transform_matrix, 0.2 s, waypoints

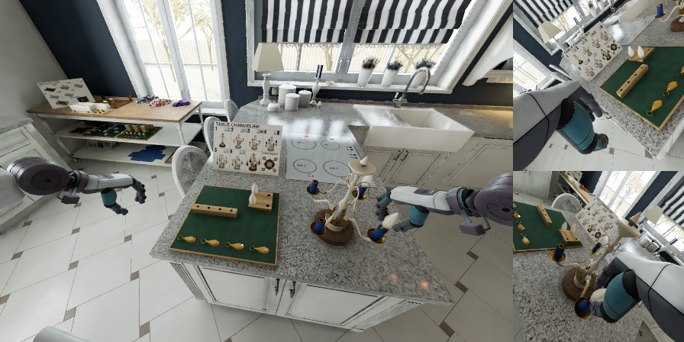R 532 -328 228, 3 0 -100, 79 61 2, 24, tips 21 35 153, 30 79 154, 6 79 154. L 426 559 198, 0 0 -100, -97 26 0, 40, tips 22 -28 153, 30 -89 155, 6 -88 155. Base. Head 13 40. Camera 127 19 697, 75 17 -64, 22 -98 0
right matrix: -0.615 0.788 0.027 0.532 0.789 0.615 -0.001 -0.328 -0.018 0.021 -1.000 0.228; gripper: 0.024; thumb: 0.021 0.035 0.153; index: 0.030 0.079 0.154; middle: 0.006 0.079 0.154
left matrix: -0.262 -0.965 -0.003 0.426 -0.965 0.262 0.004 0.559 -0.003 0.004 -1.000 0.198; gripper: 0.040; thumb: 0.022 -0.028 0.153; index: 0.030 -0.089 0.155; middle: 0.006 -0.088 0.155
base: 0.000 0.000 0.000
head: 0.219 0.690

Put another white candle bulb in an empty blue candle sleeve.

right matrix: -0.374 0.927 0.025 0.533 0.927 0.374 -0.013 -0.327 -0.021 0.018 -1.000 0.226; gripper: 0.009; thumb: 0.024 0.060 0.145; index: 0.029 0.063 0.149; middle: 0.007 0.073 0.151
left matrix: -0.261 -0.965 -0.003 0.427 -0.965 0.261 0.004 0.559 -0.004 0.004 -1.000 0.199
head: 0.217 0.690
